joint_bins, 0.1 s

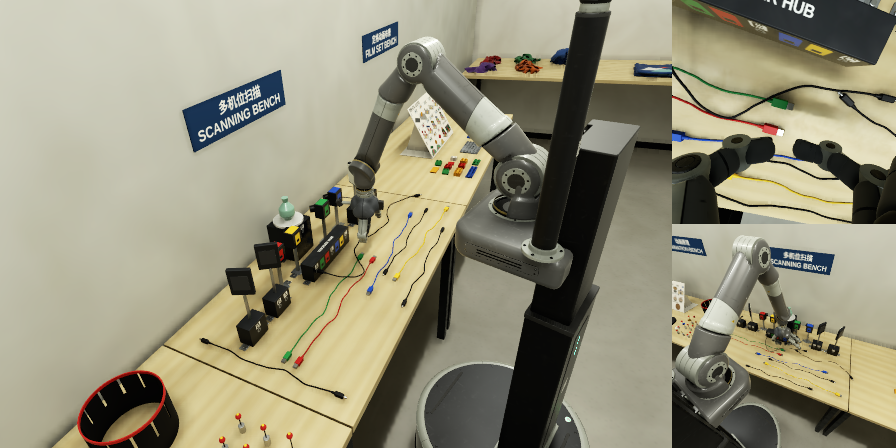R joints -6 43 -1 113 -8 25 62, 561 40 100, 5 -1 -100, 48 -88 4, 17, tips 0 -21 158, 30 124 157, 0 19 160, -30 124 157. Torso joints 877. Base. Camera -272 1027 956, 60 -60 -52, -74 -67 -8

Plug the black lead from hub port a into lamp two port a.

125 129 122 126 136 129 142 28 128 128 128 128 128 128 128 128 128 128 128 128 128 128 128 128
